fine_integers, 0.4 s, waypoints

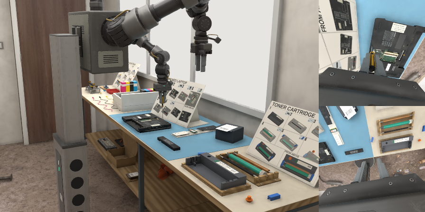R 448 -291 1242, 0 0 -100, -1 -100 0, 30. L 561 274 956, 1 0 -100, -100 9 -1, 14. Base. Camera -498 -1609 1457, 47 85 -24, 88 -48 0
44833,-29081,124178,31408,-79,27,2990,56133,27387,95570,-21177,23101,-49,1360,0,0,0

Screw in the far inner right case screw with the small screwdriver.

44925,-29061,124155,31407,-79,16,2990,56070,27389,95823,-25452,18401,5,0,-1,2,-2
